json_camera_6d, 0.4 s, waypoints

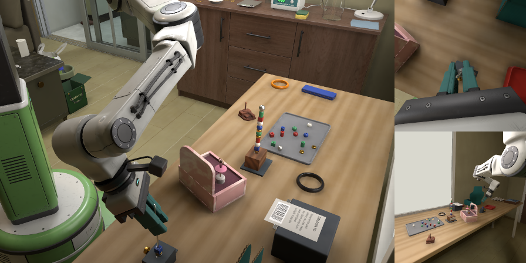R -75 176 661, 48 73 49, -1 56 -83, 15. Base. Camera 1413, 0 -83 -56
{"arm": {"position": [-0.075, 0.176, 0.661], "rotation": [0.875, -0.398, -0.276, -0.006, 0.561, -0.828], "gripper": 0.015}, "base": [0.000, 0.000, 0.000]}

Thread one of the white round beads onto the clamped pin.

{"arm": {"position": [-0.075, 0.216, 0.688], "rotation": [0.876, -0.397, -0.274, -0.006, 0.560, -0.828], "gripper": 0.011}, "base": [0.000, 0.000, 0.000]}
